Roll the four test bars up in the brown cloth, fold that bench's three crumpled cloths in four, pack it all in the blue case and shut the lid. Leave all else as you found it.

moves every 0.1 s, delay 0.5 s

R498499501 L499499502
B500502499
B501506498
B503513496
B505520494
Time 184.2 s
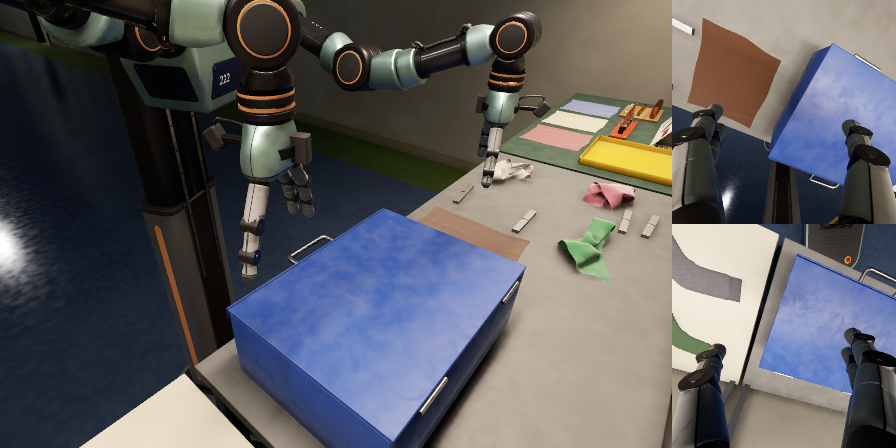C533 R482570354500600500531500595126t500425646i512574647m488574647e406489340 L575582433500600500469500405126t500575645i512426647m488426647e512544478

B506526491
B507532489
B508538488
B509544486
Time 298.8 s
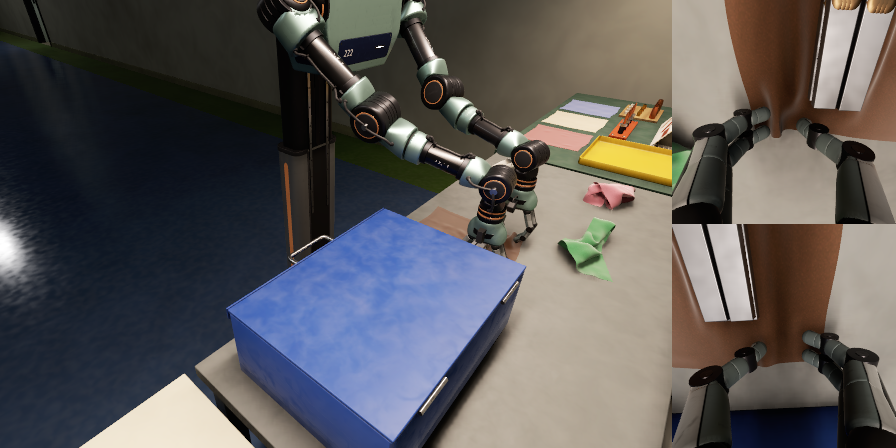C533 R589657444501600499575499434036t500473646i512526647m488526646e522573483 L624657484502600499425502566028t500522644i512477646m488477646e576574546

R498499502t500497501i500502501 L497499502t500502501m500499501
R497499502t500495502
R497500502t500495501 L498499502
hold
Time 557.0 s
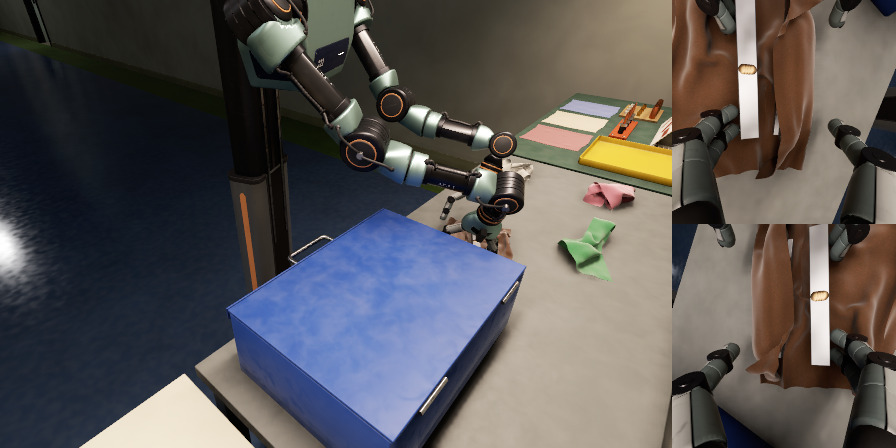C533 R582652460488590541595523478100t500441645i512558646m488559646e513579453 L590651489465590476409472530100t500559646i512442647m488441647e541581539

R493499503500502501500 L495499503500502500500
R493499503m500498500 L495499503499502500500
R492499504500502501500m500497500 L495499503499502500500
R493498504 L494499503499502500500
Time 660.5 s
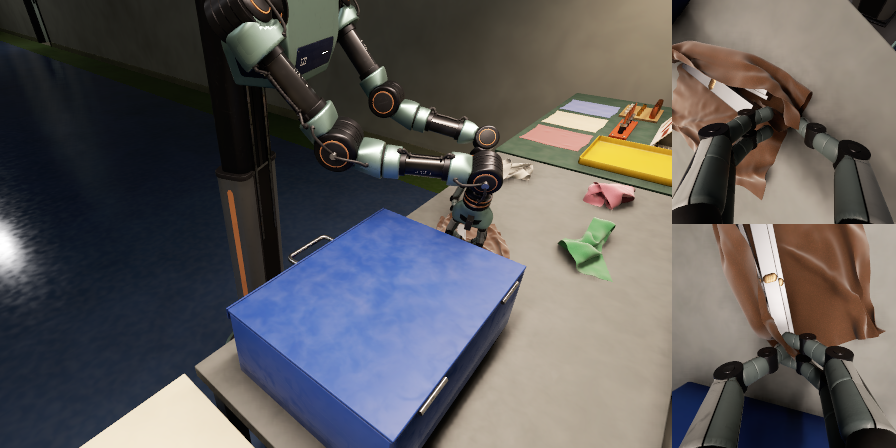C533 R580646454503597525590508457000t500498641i512505645m488501643e500581459 L591654505469586460477534591021t500519645i512481646m488482647e537582556

Lt500495500i500505500m500505500
L498499501t500495500i500505500m500505500
Lt500495500i500505500m500505500
Lt500495500i500505500m500505500
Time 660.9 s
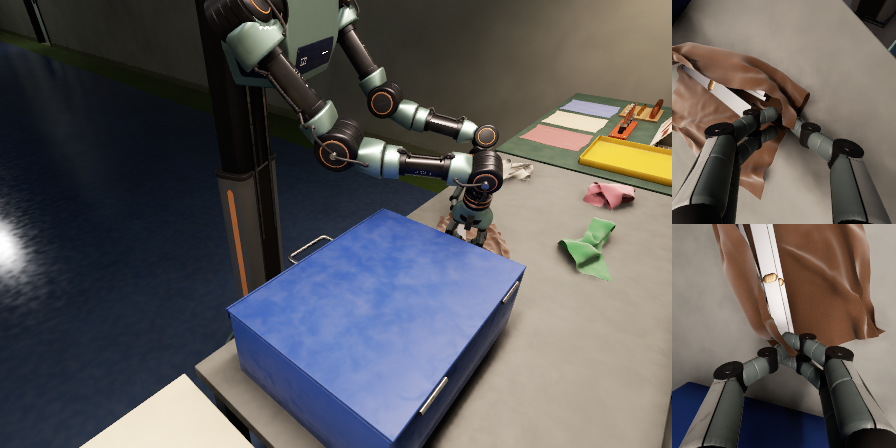C533 R580646454503597525590508457000t500498641i512505645m488501643e500581459 L590653506469586460477534591009t500513645i512487647m488487647e536582557

Lt500495500i500505500m500505500
Lt500495500i500506500m500506500
Lt500498499i500503499m500502499
Lt500485492i500512494m500511494
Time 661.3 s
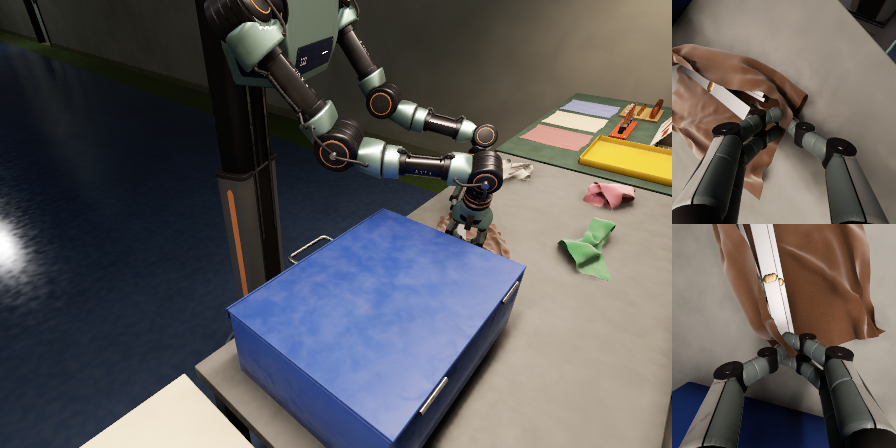C533 R580646454503597525590508457000t500498641i512505645m488501643e500581459 L590653506469586460477534591000t500507645i512493647m488493647e535583557

Lt500474484i500521488m500520489
Lt500467478i500527484m500525485
Lt500469479i500526485
Lm500522487
L499498501
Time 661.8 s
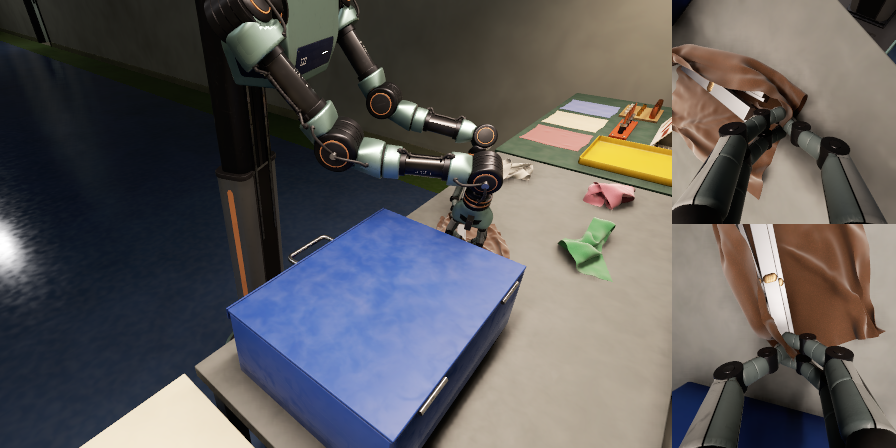C533 R580646454503597525590508457000t500498641i512505645m488501643e500581459 L590653506469586460477534591000t500505646i512494648m488497647e535583557

L500493500501499500500
L502488499502498500500
L503487498503497500500t500473480
L503490498503496501500
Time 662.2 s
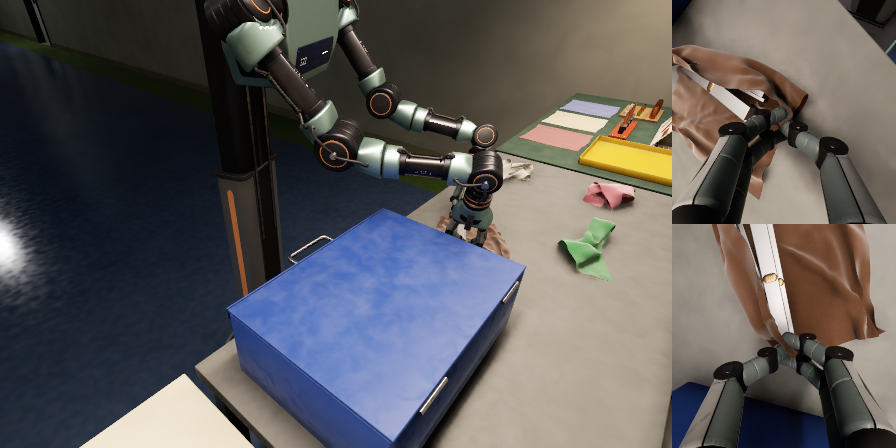C533 R580646454503597525590508457000t500498641i512505645m488501643e500581459 L590653506469586460477534591000t500502645i512495647m488501645e535583557

L503492498503495501500t500475482
L503494499504494501500m500517489
L503494498505494500500
L503494498505494500500
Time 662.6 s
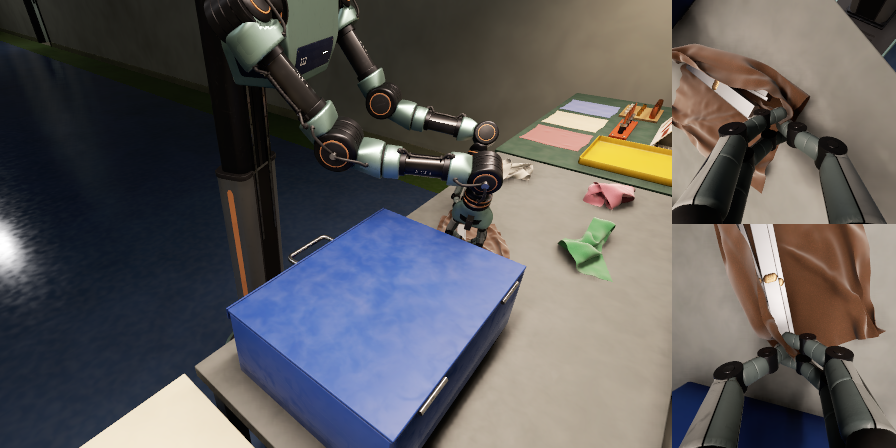C533 R580646454503597525590508457000t500498641i512505645m488501643e500581459 L591650506470587461475532591000t500499644i512495647m488504644e535583556

L503494498505494500500
L503495499504494501500
L503495498504494501500
L503495499505494501500
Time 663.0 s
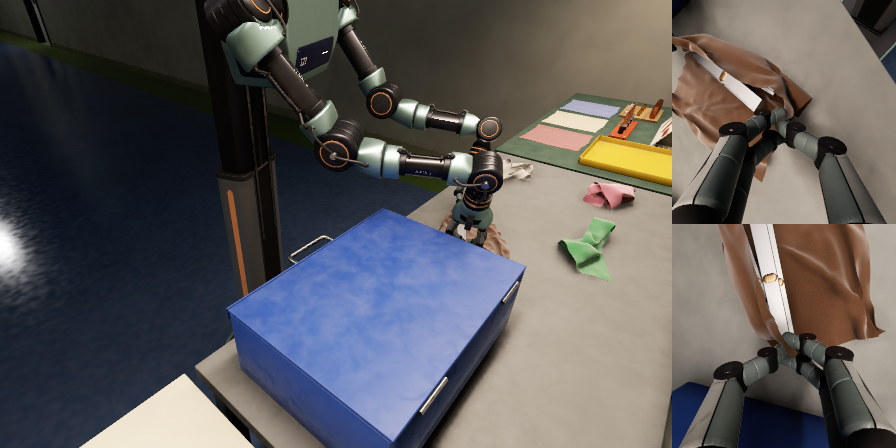C533 R580646454503597525590508457000t500498641i512505645m488501643e501581459 L593648505472589464467526591000t500499643i512495647m488504644e536582555

hold
hold
L499499500
hold
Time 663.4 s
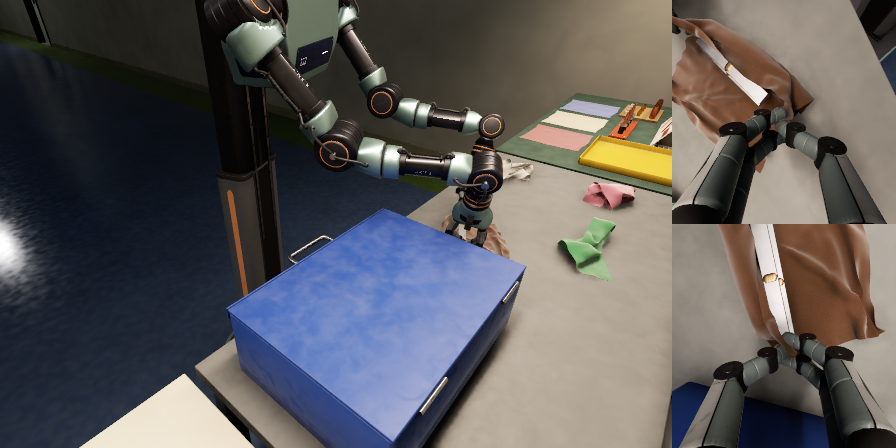C533 R580646454503597525590508457000t500498641i512505645m488501643e500581459 L595646504474591468459520589000t500499643i512495647m488504644e536581553

hold
hold
hold
hold
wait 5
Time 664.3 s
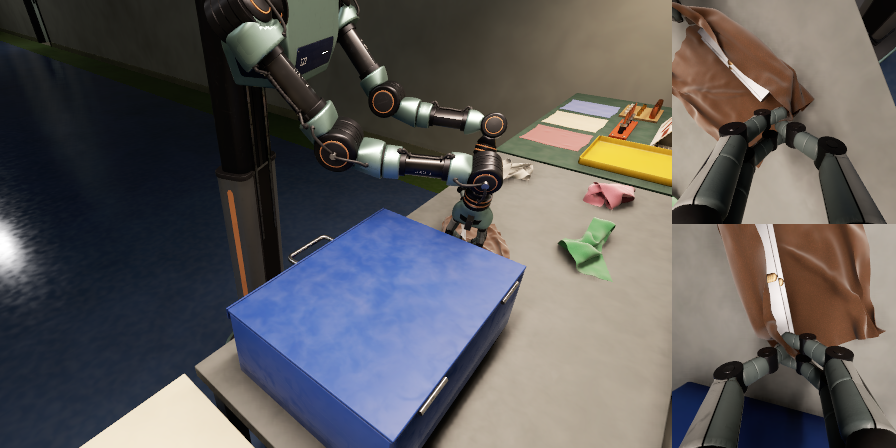C533 R580646454503597525590508457000t500498641i512505645m488501643e500581459 L595645504475592470456517588000t500499643i512495647m488504644e537581552

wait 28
R501499499499499499500 L501499500501497500500
R503500498499499498500 L503499499501494500500
R503500498500499497500 L503500498501493500500
R503500497500499497500 L503500499501493499500
R503499497 L504500499502493499500
R503499497499499498500 L503500499502493500500
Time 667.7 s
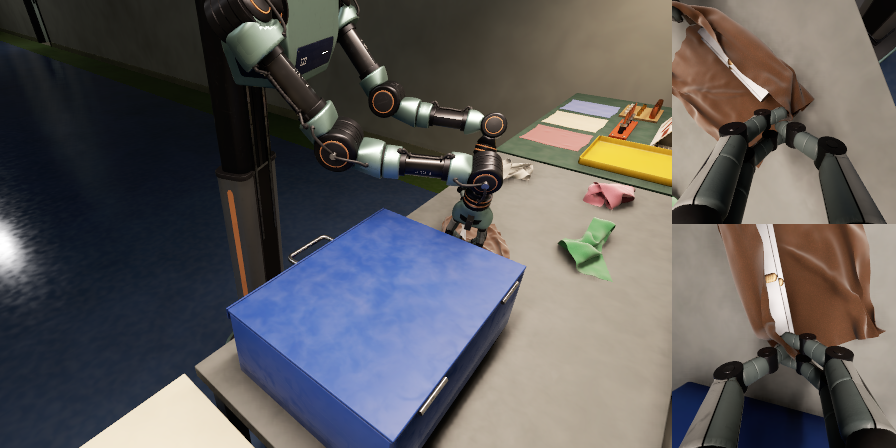C533 R580646454504597524590507457000t500498641i512505645m488501643e501581459 L596645504475592470455517588000t500499643i512495647m488504644e537580552

R504499497499498497500 L504500498501494500500
R504500497500498497500 L504500499501494500500
R504500497500499497500 L504500499501493500500
R503500497499499498500 L503500499502493500500
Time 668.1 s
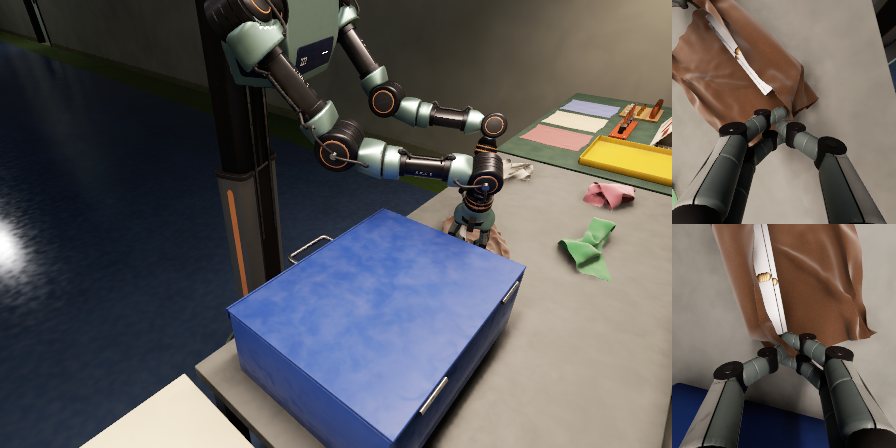C533 R582646453507597524591504458000t500498641i512505645m488501643e501580458 L598646504479593469446515583000t500499643i512495647m488504644e537580552

R503499498499499498500 L503500499502493500500
R504498498500499497500 L503499499501494500500
R502499498500499498500 L502499500
R500499499
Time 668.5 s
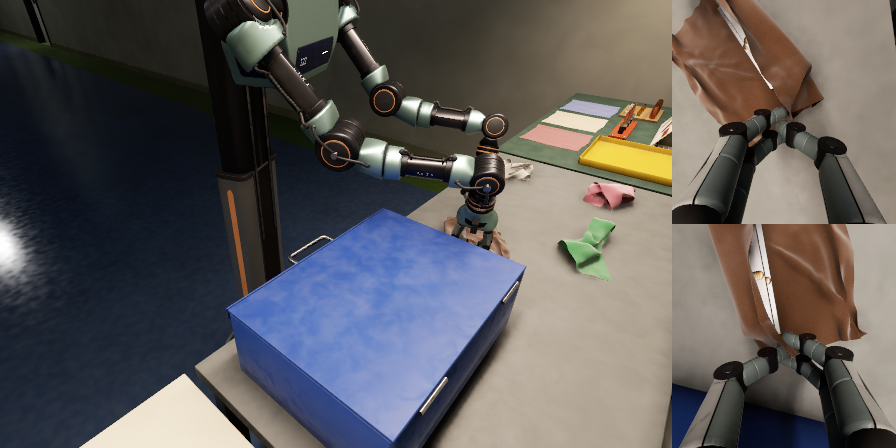C533 R584647451510597524592501460000t500498641i512505645m488501643e501580457 L600646503481593469439513578000t500499643i512496647m488504644e538580551

hold
hold
hold
hold
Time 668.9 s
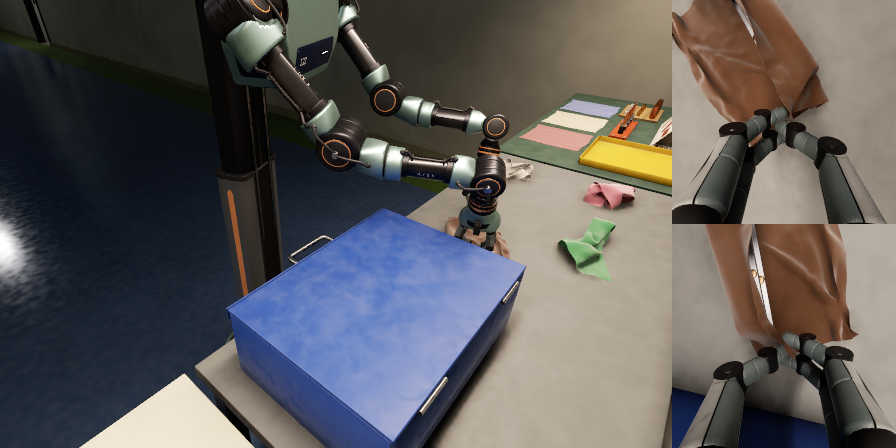C533 R586647450512597523592498462000t500498641i512505645m488501643e502580457 L601647502483594469433512573000t500499643i512496647m488504644e538579551

hold
hold
hold
hold
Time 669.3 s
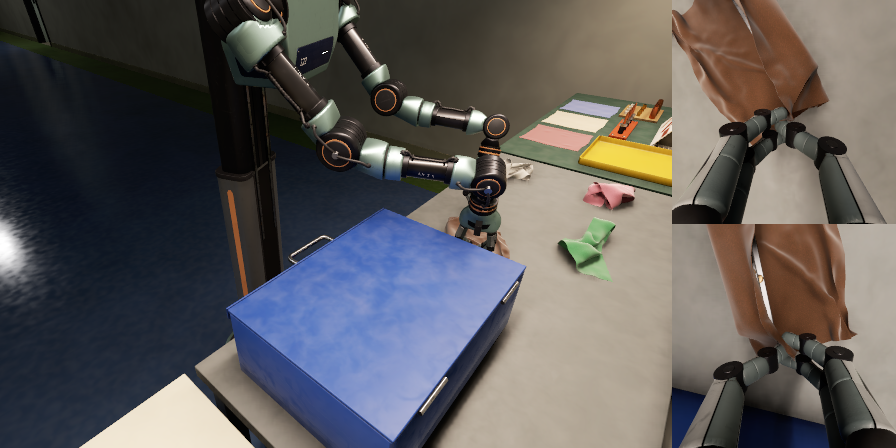C533 R586647450512597523592498462000t500498641i512505645m488501643e502580457 L601647502483594469433512573000t500499643i512496647m488504644e538579551

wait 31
R500501500500500501500 L500501500501498500500
R500503500 L500503500501498501500
R500504499500500501500 L501504499501498501500
R500505499500500502500 L501504499501498501500
R500505500500500502500 L499505499500498501500
R499505500500500502500 L500504500500498501500
